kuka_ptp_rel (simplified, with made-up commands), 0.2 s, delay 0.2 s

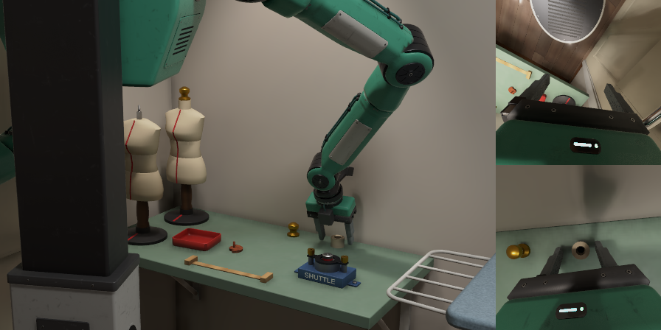R joints 55 44 -113 76 29 -37 -83, 570 -387 24, 39 -14 -91, -31 -95 1, 64. L joints -17 3 -23 129 -4 -111 22, 298 134 199, 0 0 -100, 0 100 0, 110. Torso joints 899. Base. Camera -1189 -468 659, 95 16 -25, 17 -99 1

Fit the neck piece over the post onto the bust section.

R: PTP_REL {A1 0.07, A2 0.01, A3 -0.05, A4 -0.02, A5 0.18, A6 0.07, A7 -0.13}
